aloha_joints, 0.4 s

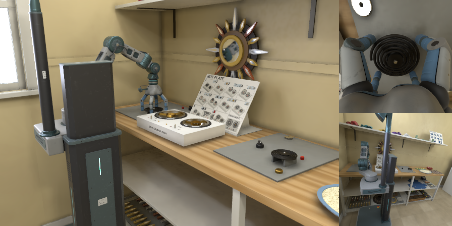R joints 51 41 27 101 0 52 -48, 146 -529 46, 0 0 -100, 72 -70 0, 134, tips 0 -76 158, 76 0 157, 0 77 158, -77 0 158. Torso joints 588. Base. Camera -1460 469 505, 79 -55 -25, -57 -82 -2
[0.889, 0.724, 0.477, 1.756, 0.006, 0.908, -0.844, 0.83, 0.000, -0.076, 0.158, 0.076, 0.000, 0.157, 0.000, 0.077, 0.158, -0.077, 0.000, 0.158, 0.588, 0.000, 0.000, 0.000]

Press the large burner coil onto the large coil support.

[0.890, 0.722, 0.456, 1.749, 0.007, 0.934, -0.844, 0.70, 0.000, -0.056, 0.158, 0.045, 0.000, 0.157, 0.000, 0.046, 0.158, -0.047, 0.000, 0.158, 0.588, 0.000, 0.000, 0.000]
